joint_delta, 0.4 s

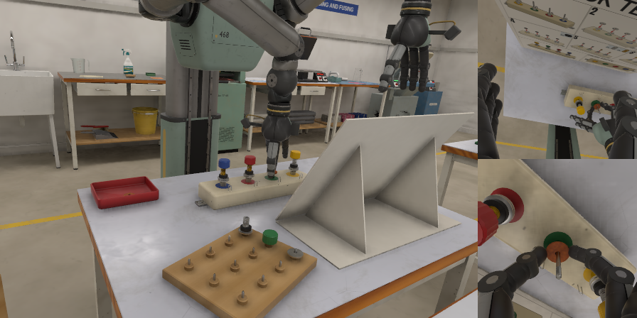R joints 94 22 -115 115 -67 -7 55, 410 -79 66, 0 1 -100, -59 80 1, 23, tips 0 -21 145, 23 104 128, 0 20 146, -23 104 128. L joints 123 8 -126 73 -70 40 -119, 620 94 312, 0 0 -100, 0 -100 0, 126, tips 0 76 145, 23 -74 147, 0 -74 147, -23 -74 147. Torso joints 788. Base. Camera 982 -713 357, -71 63 -30, 65 76 7

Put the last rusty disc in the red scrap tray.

R513505510512490512508485t500503499i500500500m500494498r500500500 L500500500501500500500500 B500500500
